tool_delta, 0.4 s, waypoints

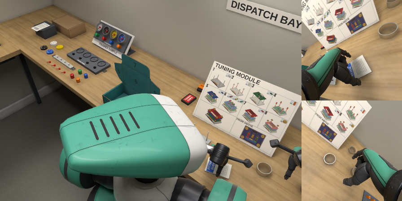R 523 867 561, 0 100 0, 59 1 81, 53, tips 15 0 124, 15 93 125, 6 43 74, -10 41 66, -22 39 59. L 294 969 645, 0 100 -1, -38 -1 -92, 61, tips 15 5 124, 15 -99 125, 7 -44 74, -10 -40 66, -21 -39 60. Base. Camera 1886, 0 68 73, 100 0 0

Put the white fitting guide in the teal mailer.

R500500500500500500501t500500500i500500500m500500500r500500500l501500499 L494500523500499503499t500500500i500500500m500500500r500500500l500500500 B500500500
